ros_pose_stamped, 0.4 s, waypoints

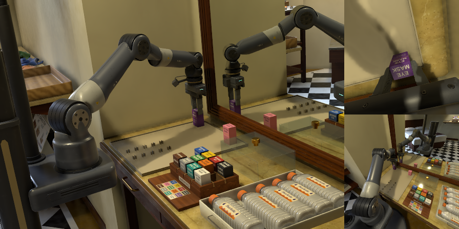R 667 204 77, 0 0 -100, 7 100 0, 42. Base. Camera -308 -1479 700, 43 85 -31, 87 -48 -10
pose: {position: {x: 0.6670, y: 0.2041, z: 0.0774}, orientation: {x: 0.034, y: 0.999, z: -0.002, w: 0.000}}
gripper: {position: 0.0424}
base: {forward: 0.0000, left: 0.0000, turn_left: 0.000}

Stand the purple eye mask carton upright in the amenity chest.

pose: {position: {x: 0.6605, y: 0.1916, z: 0.1325}, orientation: {x: 0.034, y: 0.999, z: -0.002, w: 0.001}}
gripper: {position: 0.0385}
